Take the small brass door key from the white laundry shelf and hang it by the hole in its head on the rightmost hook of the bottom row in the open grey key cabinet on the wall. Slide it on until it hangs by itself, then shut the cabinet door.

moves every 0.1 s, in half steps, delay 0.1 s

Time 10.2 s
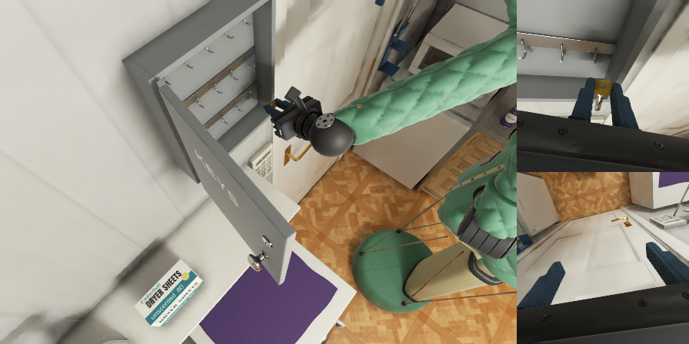C562 R585618438500600500433500426110e688620484 L509650378447542573581500559022e657585358

L496496504e475504504
L484496515e465506508
L475498521
L472500521e458518537
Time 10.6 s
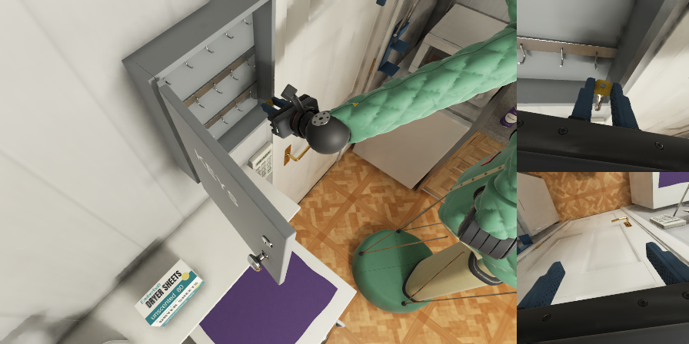C562 R586618438500600500433500426110e688620484 L505650380447543573581499559022e653585358

L478500518e460518540
L486496515
L497494506
L504494498
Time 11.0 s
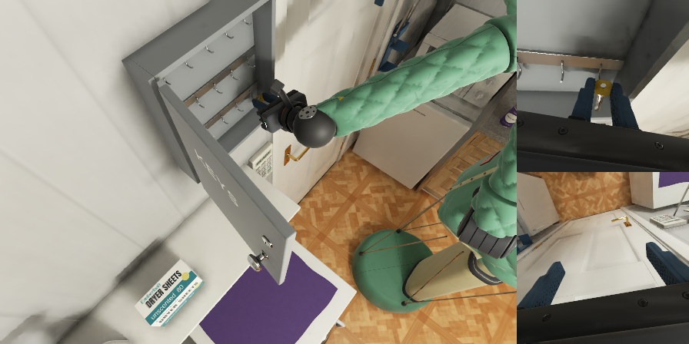C562 R585618439500600500433500426110e688619484 L500651384447543573581499559022e650587363

hold
hold
L500500503
L495504506
